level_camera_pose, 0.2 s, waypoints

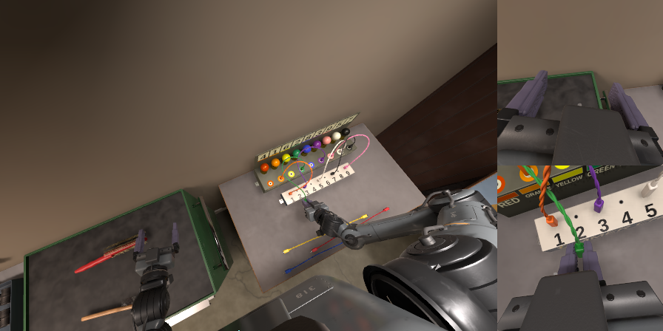R 289 894 153, -18 80 57, 95 0 30, 13. L -304 638 13, -27 40 87, 96 18 22, 94. Base. Head -25 68. Camera 988, 0 93 37, 100 0 0
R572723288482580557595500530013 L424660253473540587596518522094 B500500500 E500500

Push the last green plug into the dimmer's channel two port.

R570725295481570569596500526000 E501500
